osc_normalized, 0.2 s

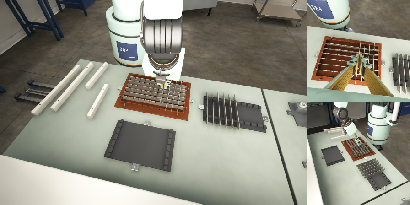R 423 270 86, -43 1 -90, 1 100 1, 1. Camera 909 310 581, -60 -10 -79, -20 98 3

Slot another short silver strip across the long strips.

[-0.002, 0.001, -0.014, 0.000, 0.000, 0.000, 1.00]
